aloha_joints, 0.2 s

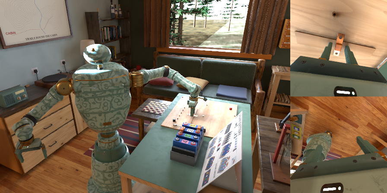R joints 16 52 3 113 164 164 124, 373 -430 49, -9 0 -100, 0 -100 0, 110. L joints 100 123 -108 97 112 -87 -132, 161 666 39, 0 0 -100, 76 -66 0, 40. Torso joints 306. Base. Camera 1363 -33 802, -88 23 -41, 26 96 -2
[1.752, 2.150, -1.894, 1.685, 1.961, -1.518, -2.297, 0.37, 0.275, 0.901, 0.049, 1.969, 2.863, 2.863, 2.160, 1.00, 0.306, 0.000, 0.000, 0.000]

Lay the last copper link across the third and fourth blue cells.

[1.757, 2.147, -1.910, 1.677, 1.952, -1.503, -2.306, 0.37, 0.275, 0.901, 0.048, 1.969, 2.863, 2.863, 2.160, 1.00, 0.306, 0.000, 0.000, 0.000]
